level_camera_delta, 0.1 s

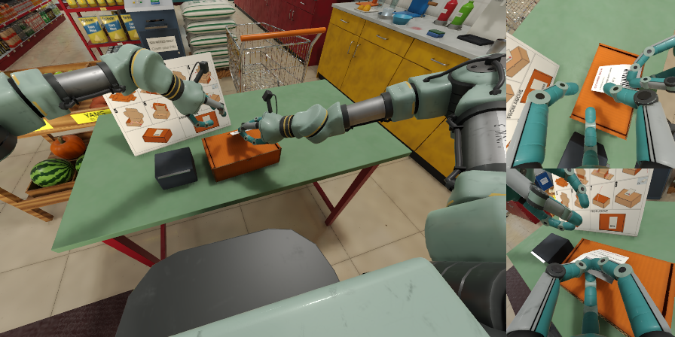R -32 390 480, -80 43 43, 60 65 46, 0, tips 0 -6 145, 5 3 145, -7 4 146. L -123 353 519, 47 76 44, 87 -32 -38, 44, tips 0 30 147, 26 -15 147, -26 -15 146. Base. Camera 547, 0 77 64, 100 0 0

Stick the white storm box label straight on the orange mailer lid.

R499516498499500500518t500517489i478488482m524486481 L535517514500500500501t500500500i501500500m500500500 B500500500
